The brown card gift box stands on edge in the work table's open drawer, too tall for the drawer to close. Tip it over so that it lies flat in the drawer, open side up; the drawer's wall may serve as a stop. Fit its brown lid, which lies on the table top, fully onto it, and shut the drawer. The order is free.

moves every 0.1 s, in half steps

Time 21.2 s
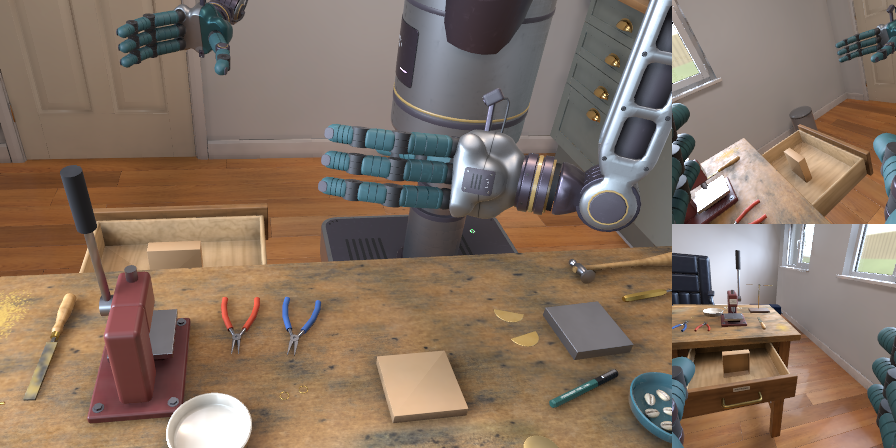C535 R411625579479507403403491520202t500381732i537616735m500616735r463616735e475530715 L517610445408507539539534585202t500620732i537383734m500383734r463383734e605495437

R501496502 L501496502
R501498502
R501502502
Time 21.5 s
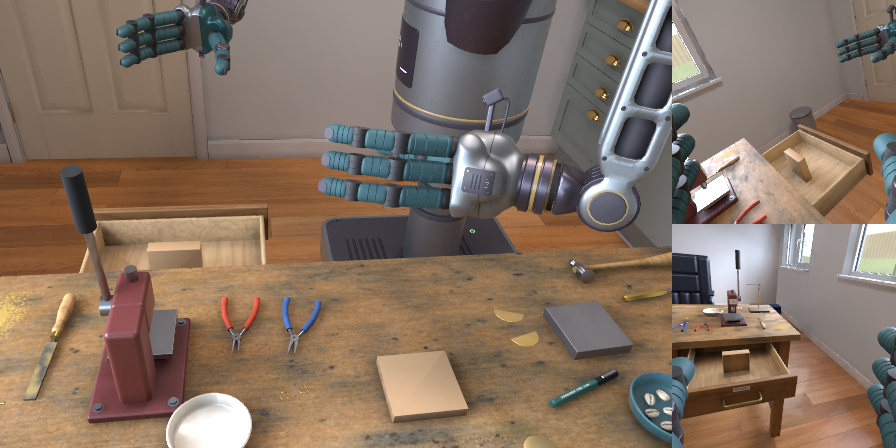C535 R411625579479507403403491520202t500381732i537616735m500616735r463616735e475529715 L517610445408507539539534585202t500620732i537383734m500383734r463383734e605495437

R502508503e499514498 L502494503e498502501
R502512503e499520498 Le498502504
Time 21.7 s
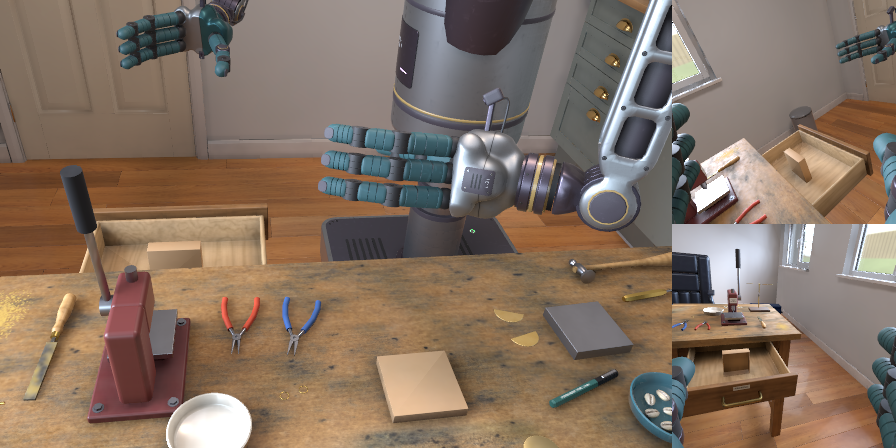C535 R411626579479507403403491520202t500381732i537616735m500616735r463616735e475530715 L517610445408507539539534585202t500620732i537383734m500383734r463383734e605495437

R502518503e499524498 Le499504505
R501520502e499528498 Le499504505
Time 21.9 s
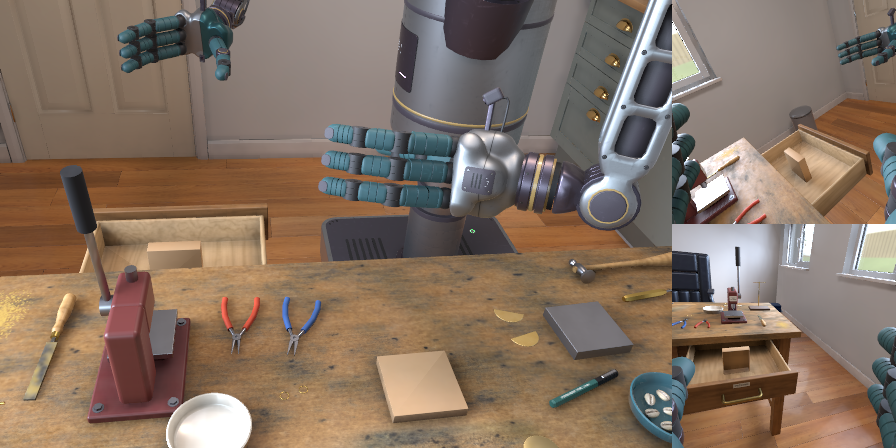C535 R411629579479507403403491521202t500381732i537616735m500616735r463616735e475533715 L517610445408508539539534585202t500620732i537383734m500383734r463383734e605495437

R501524502e499532498 Le499506505
R501528502e498536497 Le498506508
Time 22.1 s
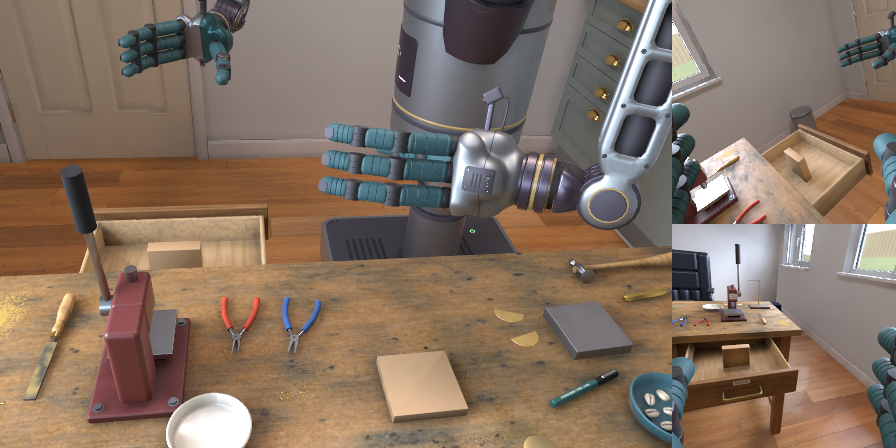C535 R411631579479507403403491520202t500381732i537616735m500616735r463616735e475536715 L517610446408508539539534585202t500620732i537383734m500383734r463383734e605495438

R502534503e498540497 Le496508509
R501536502e499544498 Le497508511
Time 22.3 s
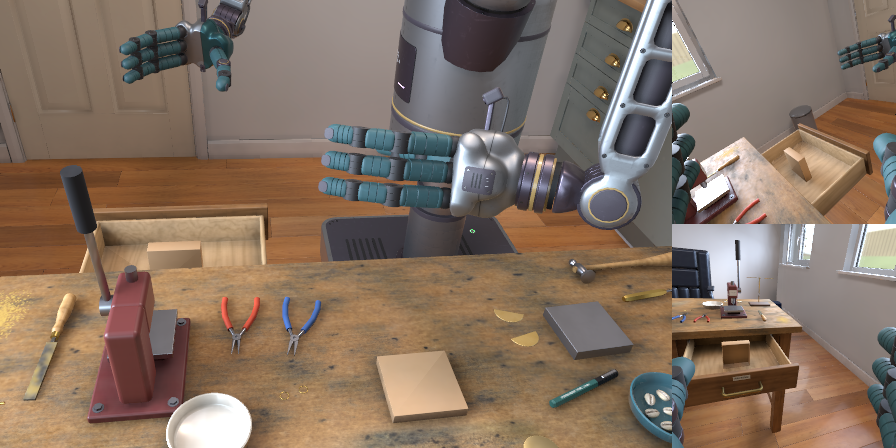C535 R411636579479507403402491520202t500381732i537616735m500616735r463616735e475539715 L517610445408508539539534585202t500620732i537383734m500383734r463383734e604495439

R501538502e499546498 Le497508511
R501540502e498546497 Le497510511
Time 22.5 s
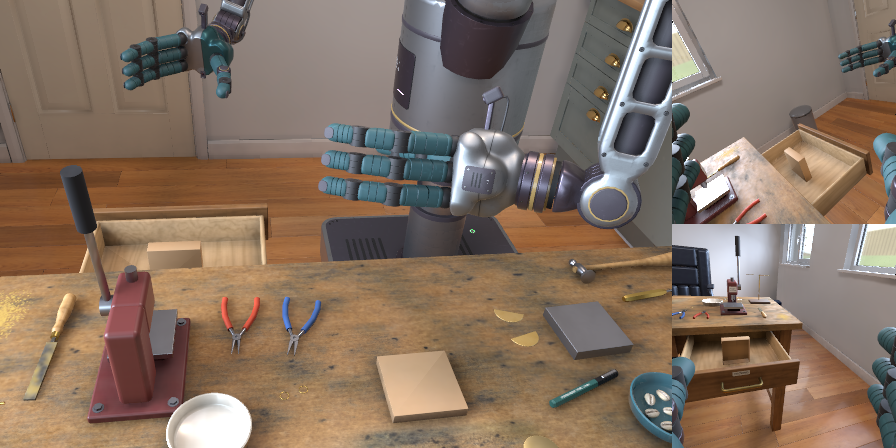C535 R411640579479507403402491520202t500381732i537616735m500616735r463616735e475544715 L517610445408508539539534585202t500620732i537383734m500383734r463383734e604495441

R502542503e498546497 Le497510511
R501542502e498548497 Le498512513
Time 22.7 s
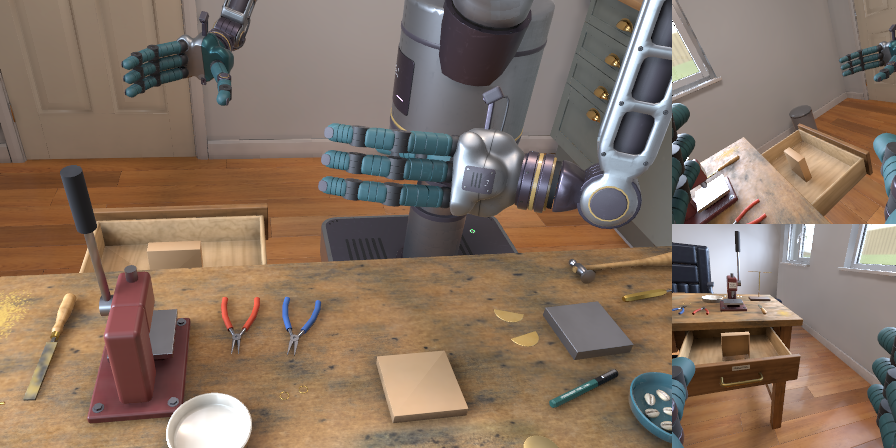C535 R411644579479507403402491520202t500381732i537616735m500616735r463616735e475548715 L517610445408508539539534585202t500620732i537383734m500383734r463383734e604496442

R503542501e499550498 Le497512514
R503542501e499548498 Le497512514
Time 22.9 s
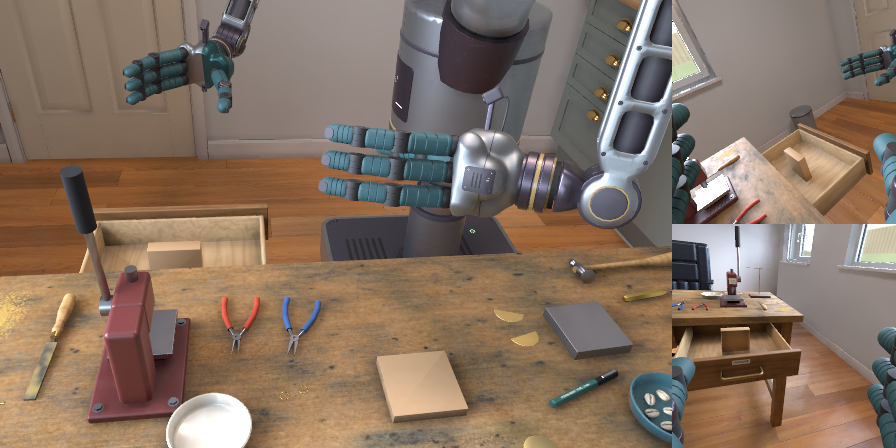C535 R411650579479507402402491520202t500381732i537616735m500616735r463616735e475553715 L517610445408508539539534585202t500620732i537383734m500383734r463383734e604496444

R502542503e498546497 Le497512514
R501540502e498546497 Le498512515
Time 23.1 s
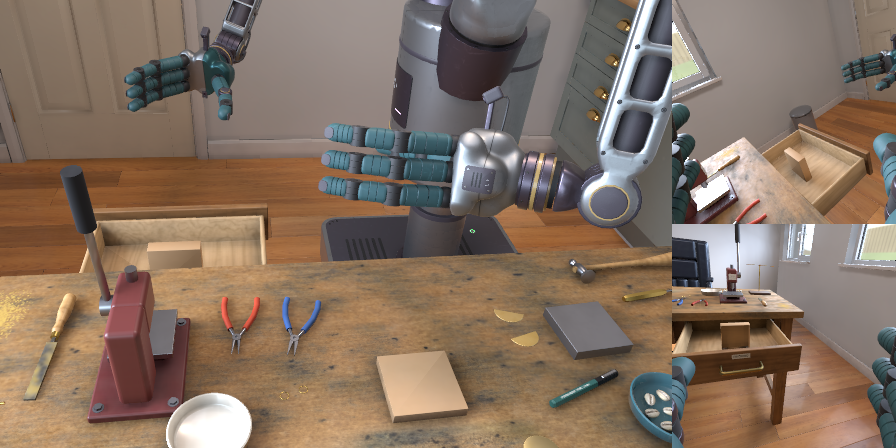C535 R411654579479507403403491520202t500381732i537616735m500616735r463616735e475558715 L517610445408508539539534585202t500620732i537383734m500383734r463383734e604497446

R501538502e499544498 Le498514515
R503534501e499542498 Le498514515
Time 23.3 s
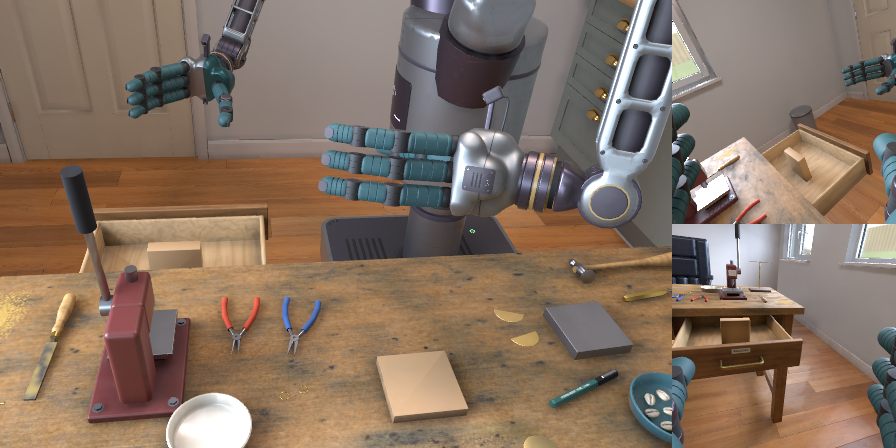C535 R411659579479507403403491520202t500381732i537616735m500616735r463616735e475562715 L517610445408508539539534585202t500620732i537383734m500383734r463383734e604497448

R502530503e500538500 Le498514515
R501528502e499534498 Le497514514
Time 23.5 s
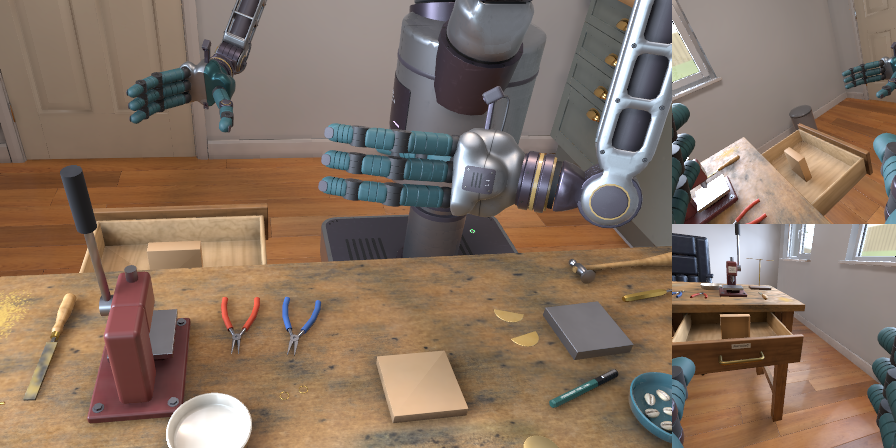C535 R411662579479507403403491521202t500381732i537616735m500616735r463616735e475566715 L517610445408508539539534585202t500620732i537383734m500383734r463383734e603498450

R501524502e499530498 Le497514511
R501518502e498526497 L502498503e497512507
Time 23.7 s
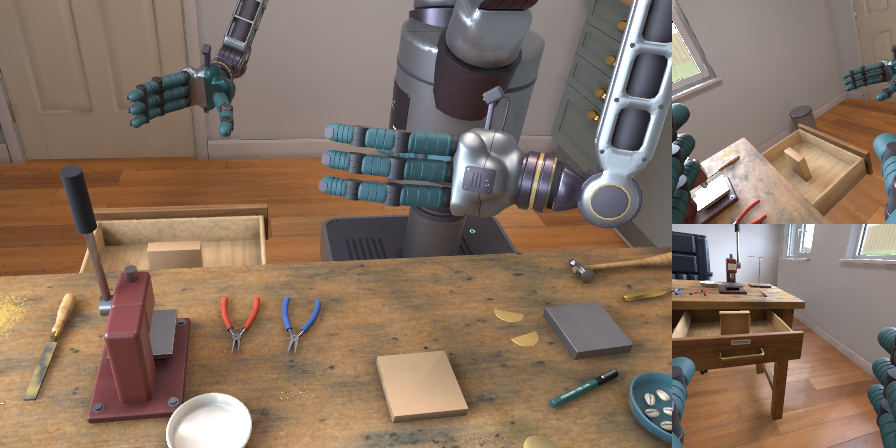C535 R411665579479507403403491521202t500381732i537616735m500616735r463616735e475569715 L517610445408508539539534585202t500620732i537383734m500383734r463383734e603499452

R501514502e499520498 Le498512504
R501510502
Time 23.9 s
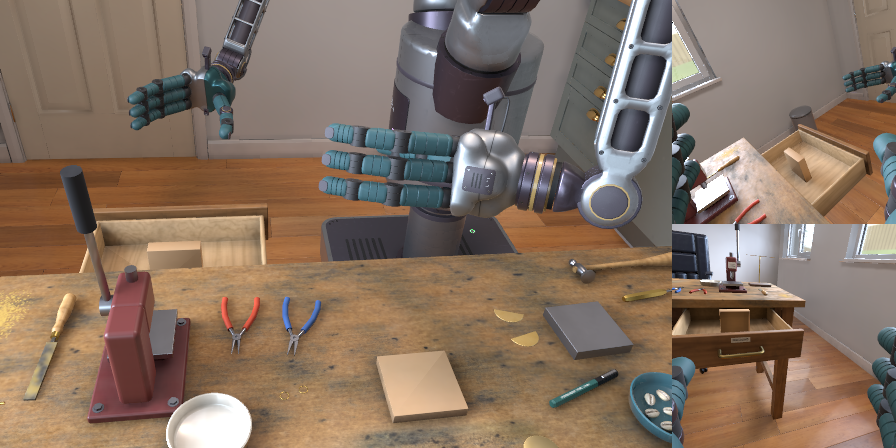C535 R411666579479507403403491521202t500381732i537616735m500616735r463616735e475571715 L517610445408508539539534585202t500620732i537383734m500383734r463383734e603499452

R501506502
hold
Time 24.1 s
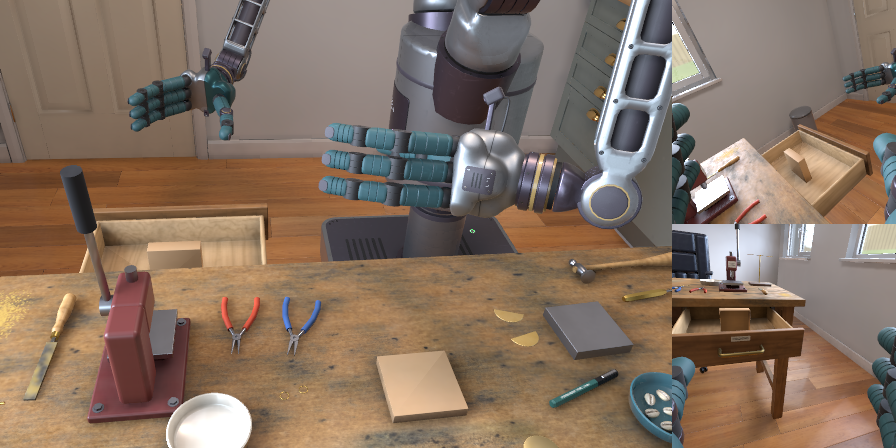C535 R411667579479507403403491521202t500381732i537616735m500616735r463616735e475572715 L517610445408507539539534585202t500620732i537383734m500383734r463383734e603500452

L501498502
hold
hold
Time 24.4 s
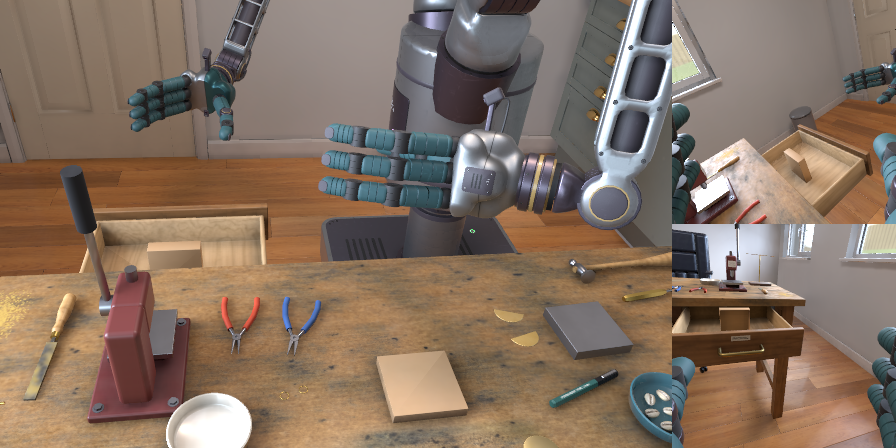C535 R411667579479507403403491521202t500381732i537616735m500616735r463616735e475572715 L517610445408507539539534585202t500620732i537383734m500383734r463383734e603500452

hold
Ri500502499r500502499
Ri500513495r500513495
Ri500523489r500523489
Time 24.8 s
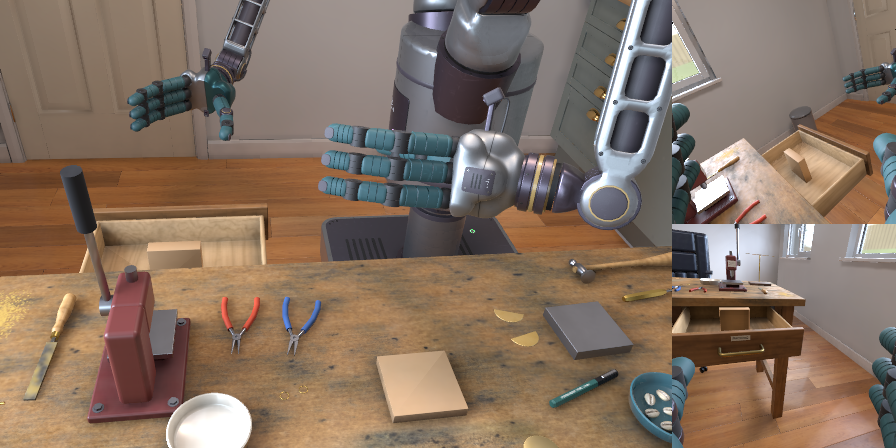C535 R411667579479507403403491521202t500381732i537621733m500616735r463621733e475572715 L517610445408507539539534585202t500620732i537383734m500383734r463383734e603500452

Ri500531484r500531484
Ri500530481r500530481
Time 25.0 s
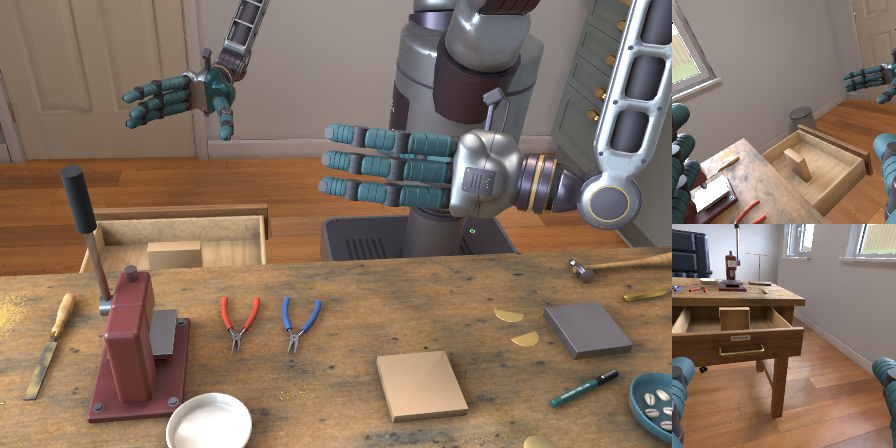C535 R411667579479507403403491521202t500381732i537640724m500616735r463640724e475572715 L517610445408507539539534585202t500620732i537383734m500383734r463383734e603500452

Ri500524483r500524483
Ri500514489r500514489
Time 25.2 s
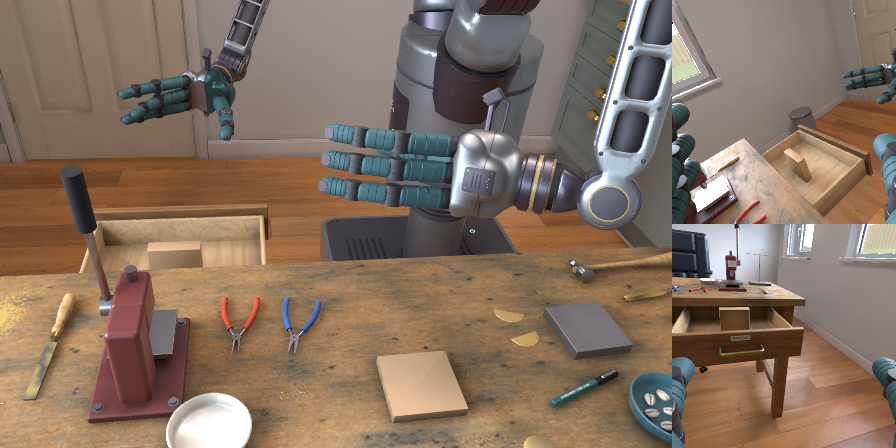C535 R411667579479507403403491521202t500381732i537658712m500616735r463658712e475572715 L517610445408507539539534585202t500620732i537383734m500383734r463383734e603500452

hold
hold
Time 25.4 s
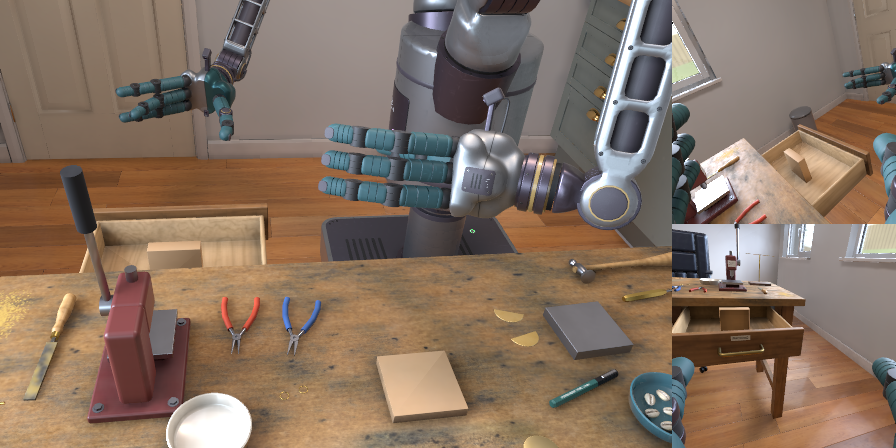C535 R411667579479507403403491521202t500380732i537664707m500616735r463664707e475572715 L517610445408507539539534585202t500620732i537383734m500383734r463383734e603500452

R506494482503498501500t500505500m500496500 L513492499
R511490460507496500500t500510500m500490500 L528488497
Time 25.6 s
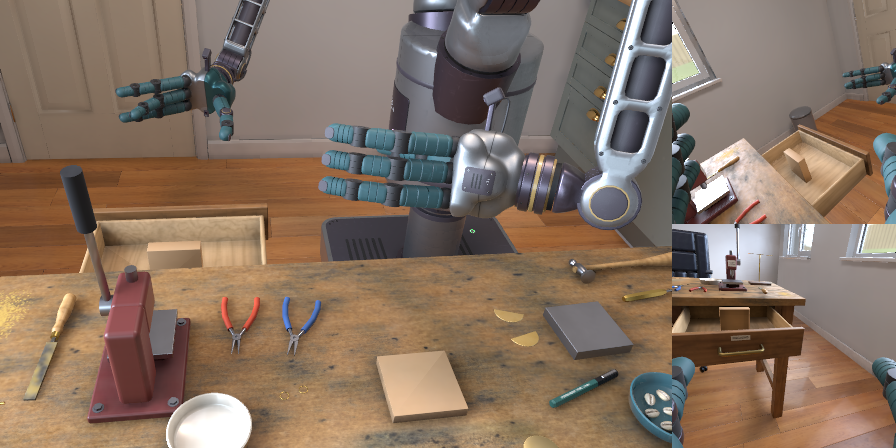C535 R411667578479508402402491520202t500382732i537664707m500615735r463664707e474572715 L518610445408507539539534585202t500620732i537383734m500383734r463383734e603500452

R517482431513494499500t500511500m500489500 L544484492
R521480415519492500500t500510499m500489499 L554482488
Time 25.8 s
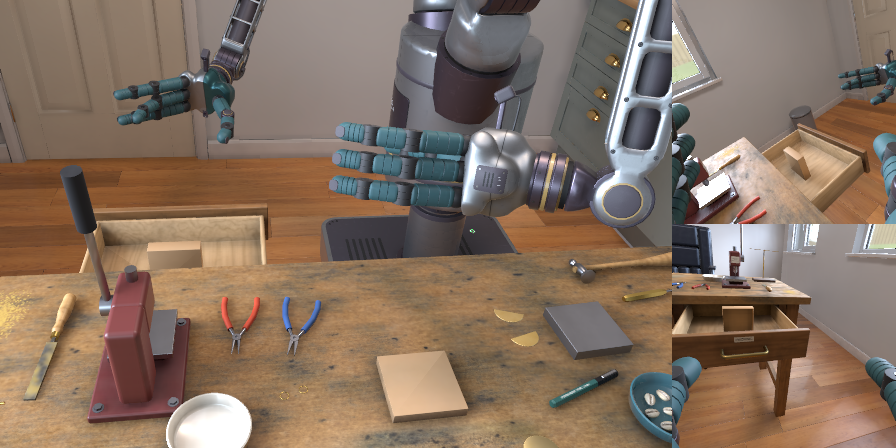C535 R413666571481512402402491518188t500390732i537664707m500606735r463664707e472569712 L522609444408508539539534585202t500620732i537383734m500383734r463383734e605499453

R523478399522490501500t500508500m500489500 L566478486
R524476394523490500500t500506500m500489500 L575476485
